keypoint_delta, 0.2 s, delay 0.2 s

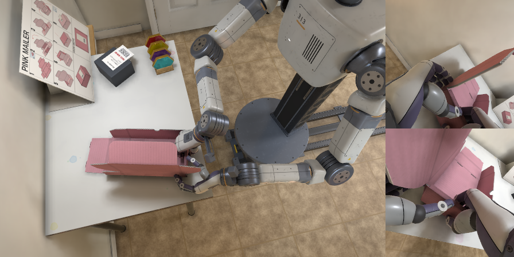R -30 931 302, 12 99 -8, -99 12 -2, 5, tips 15 48 120, 21 68 124, 4 68 124, -12 67 121, -28 71 109. L -54 883 229, -80 16 57, 53 -25 81, 58, tips 12 0 124, 20 -73 125, 5 -73 126, -12 -75 122, -28 -95 107. Camera 1761, -2 92 40, 100 2 0

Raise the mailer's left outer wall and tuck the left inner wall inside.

R501507517494495466503493465t502501501i500492499m500497500r500500500l500499500 L500500501503499504498502497t500500500i500499500m499498498r500500500l500500500
